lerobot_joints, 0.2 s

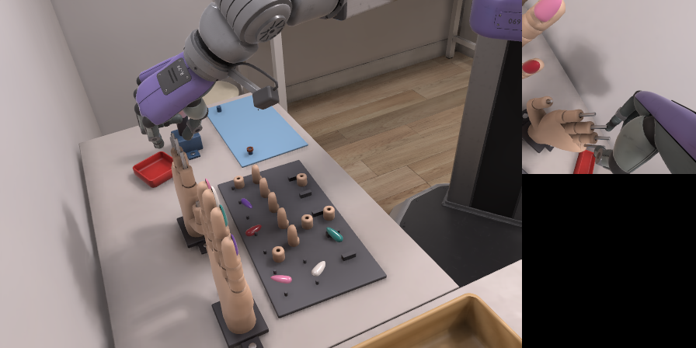R joints 21 92 227 -37 -63 13, 753 -385 973, -28 -40 -87, 82 -58 0, 11, tips 15 27 122, 15 68 123, 6 36 87, -8 31 78, -18 32 70. Torso joints 630. Base. Camera 1126 35 1312, -64 -47 -61, -52 85 -11
{"j1.pos": 20.8, "j2.pos": 92.1, "j3.pos": 226.9, "j4.pos": -36.7, "j5.pos": -62.6, "j6.pos": 13.1, "grip.pos": 12, "thumb_x.pos": 15.4, "thumb_y.pos": 26.6, "thumb_z.pos": 122.0, "index_x.pos": 15.2, "index_y.pos": 68.2, "index_z.pos": 122.8, "middle_x.pos": 6.4, "middle_y.pos": 36.3, "middle_z.pos": 86.7, "ring_x.pos": -8.5, "ring_y.pos": 31.4, "ring_z.pos": 78.1, "little_x.pos": -18.2, "little_y.pos": 32.4, "little_z.pos": 70.2, "t1.pos": 630.0, "forward.pos": 0.0, "left.pos": 0.0, "turn_left.pos": 0.0}

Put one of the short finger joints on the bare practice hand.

{"j1.pos": 21.2, "j2.pos": 94.3, "j3.pos": 214.6, "j4.pos": -33.9, "j5.pos": -63.8, "j6.pos": 11.9, "grip.pos": 11, "thumb_x.pos": 15.4, "thumb_y.pos": 26.7, "thumb_z.pos": 122.0, "index_x.pos": 14.9, "index_y.pos": 68.9, "index_z.pos": 123.2, "middle_x.pos": 6.2, "middle_y.pos": 35.9, "middle_z.pos": 86.8, "ring_x.pos": -8.6, "ring_y.pos": 31.2, "ring_z.pos": 77.5, "little_x.pos": -17.4, "little_y.pos": 32.5, "little_z.pos": 71.0, "t1.pos": 630.0, "forward.pos": 0.2, "left.pos": 0.1, "turn_left.pos": 0.0}
